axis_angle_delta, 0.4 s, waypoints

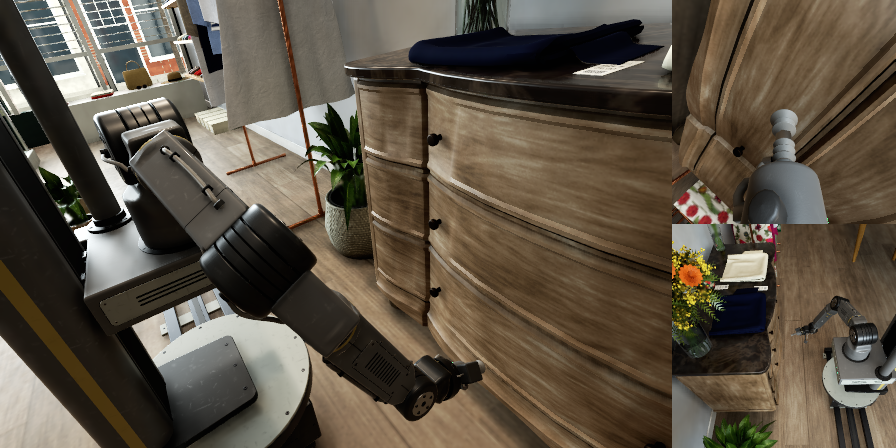R 446 -367 139, 89 0 -45, 32 70 63, 40. Base. Camera 51 -659 768, 38 77 -51, 85 -51 -14

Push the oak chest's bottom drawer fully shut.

done
